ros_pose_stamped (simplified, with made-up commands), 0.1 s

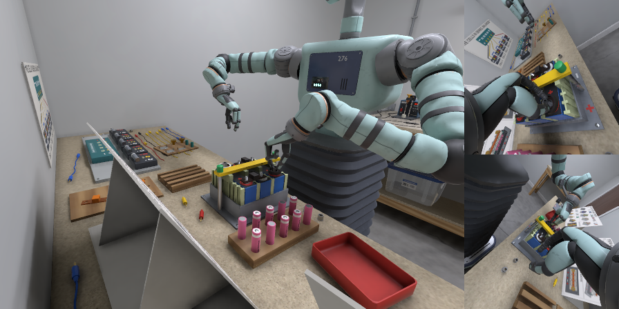R 350 -186 187, 0 0 -100, 0 100 0, 14, tips 12 21 104, 13 58 105, 5 37 63. L 364 53 123, 0 0 -100, -43 90 0, 0, tips 9 -31 103, 15 -49 104, 6 -38 53. Base. Camera 822 482 378, -54 -77 -34, -82 57 2
right_pose: {position: {x: 0.3495, y: -0.1863, z: 0.1872}, orientation: {x: 0.002, y: 1.000, z: -0.001, w: 0.000}}
right_gripper: {position: 0.0142}
right_thumb: {thumb_x: 0.0121, thumb_y: 0.0208, thumb_z: 0.1042}
right_index: {index_x: 0.0131, index_y: 0.0583, index_z: 0.1050}
right_middle: {middle_x: 0.0054, middle_y: 0.0368, middle_z: 0.0626}
left_pose: {position: {x: 0.3636, y: 0.0531, z: 0.1228}, orientation: {x: -0.219, y: 0.976, z: 0.001, w: 0.000}}
left_gripper: {position: 0.0002}
left_thumb: {thumb_x: 0.0090, thumb_y: -0.0306, thumb_z: 0.1028}
left_index: {index_x: 0.0153, index_y: -0.0489, index_z: 0.1043}
left_middle: {middle_x: 0.0056, middle_y: -0.0378, middle_z: 0.0528}
base: {forward: 0.0000, left: 0.0000, turn_left: 0.000}

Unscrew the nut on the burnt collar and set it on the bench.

right_pose: {position: {x: 0.3496, y: -0.1859, z: 0.1874}, orientation: {x: 0.002, y: 1.000, z: -0.002, w: 0.000}}
right_gripper: {position: 0.0143}
right_thumb: {thumb_x: 0.0123, thumb_y: 0.0211, thumb_z: 0.1042}
right_index: {index_x: 0.0130, index_y: 0.0582, index_z: 0.1050}
right_middle: {middle_x: 0.0053, middle_y: 0.0360, middle_z: 0.0622}
left_pose: {position: {x: 0.3644, y: 0.0536, z: 0.1215}, orientation: {x: -0.257, y: 0.966, z: 0.001, w: 0.000}}
left_gripper: {position: 0.0000}
left_thumb: {thumb_x: 0.0164, thumb_y: -0.0516, thumb_z: 0.0928}
left_index: {index_x: 0.0171, index_y: -0.0278, index_z: 0.0942}
base: {forward: 0.0000, left: -0.0001, turn_left: 0.000}
